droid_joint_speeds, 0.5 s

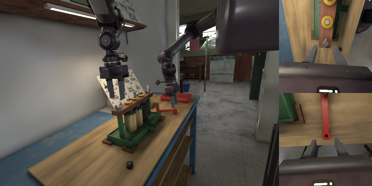R joints 83 49 -119 109 -63 -7 147, 348 -222 80, -16 0 -99, 1 -100 -1, 50. L joints 104 32 -114 101 -71 9 66, 477 136 229, -1 0 -100, -100 3 1, 45. Torso joints 862. Base. Camera 119 543 376, 51 -82 -26, -86 -50 -8

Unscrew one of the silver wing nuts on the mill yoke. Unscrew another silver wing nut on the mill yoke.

[0.24, 0.00, 0.08, 0.20, -0.22, 0.10, -0.38, 0.54, 0.00, 0.00, 0.00, 0.00, 0.00, 0.00, 0.00, 0.59, 0.000, 0.000, 0.000, 0.000]
